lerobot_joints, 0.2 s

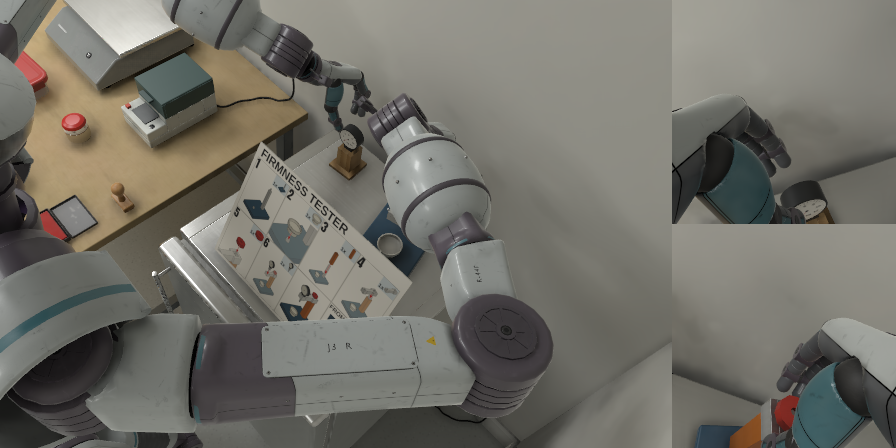R joints 101 42 -99 105 50 -72 81, 747 -131 212, 0 0 -100, 99 -16 0, 50, tips 22 22 154, 30 92 155, 6 92 155. L joints 110 42 -118 103 50 -43 95, 761 104 171, 3 -28 -96, -100 -9 -1, 48, tips 21 -24 153, 30 -93 155, 6 -92 155. Torso joints 549. Base. Camera 67 -531 1150, 40 37 -84, 74 -66 7
{"right_j1.pos": 100.7, "right_j2.pos": 42.2, "right_j3.pos": -98.6, "right_j4.pos": 104.9, "right_j5.pos": 50.0, "right_j6.pos": -72.5, "right_j7.pos": 80.9, "right_grip.pos": 42, "right_thumb_x.pos": 21.8, "right_thumb_y.pos": 22.0, "right_thumb_z.pos": 153.6, "right_index_x.pos": 29.9, "right_index_y.pos": 92.3, "right_index_z.pos": 155.0, "right_middle_x.pos": 5.6, "right_middle_y.pos": 92.3, "right_middle_z.pos": 154.9, "left_j1.pos": 109.9, "left_j2.pos": 41.6, "left_j3.pos": -118.1, "left_j4.pos": 102.7, "left_j5.pos": 50.4, "left_j6.pos": -43.2, "left_j7.pos": 94.8, "left_grip.pos": 41, "left_thumb_x.pos": 21.1, "left_thumb_y.pos": -23.7, "left_thumb_z.pos": 153.4, "left_index_x.pos": 29.7, "left_index_y.pos": -92.5, "left_index_z.pos": 155.0, "left_middle_x.pos": 6.1, "left_middle_y.pos": -92.5, "left_middle_z.pos": 154.9, "t1.pos": 548.9, "forward.pos": 0.0, "left.pos": 0.0, "turn_left.pos": 0.0}

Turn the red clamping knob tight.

{"right_j1.pos": 101.5, "right_j2.pos": 45.0, "right_j3.pos": -99.3, "right_j4.pos": 105.0, "right_j5.pos": 53.5, "right_j6.pos": -62.2, "right_j7.pos": 66.4, "right_grip.pos": 36, "right_thumb_x.pos": 21.8, "right_thumb_y.pos": 27.4, "right_thumb_z.pos": 153.1, "right_index_x.pos": 29.9, "right_index_y.pos": 88.5, "right_index_z.pos": 154.4, "right_middle_x.pos": 5.6, "right_middle_y.pos": 90.1, "right_middle_z.pos": 154.9, "left_j1.pos": 110.1, "left_j2.pos": 41.7, "left_j3.pos": -118.0, "left_j4.pos": 102.8, "left_j5.pos": 50.4, "left_j6.pos": -43.3, "left_j7.pos": 94.8, "left_grip.pos": 41, "left_thumb_x.pos": 21.2, "left_thumb_y.pos": -23.4, "left_thumb_z.pos": 153.4, "left_index_x.pos": 29.7, "left_index_y.pos": -92.6, "left_index_z.pos": 155.0, "left_middle_x.pos": 6.1, "left_middle_y.pos": -92.5, "left_middle_z.pos": 154.9, "t1.pos": 548.0, "forward.pos": -0.1, "left.pos": 0.0, "turn_left.pos": 0.0}
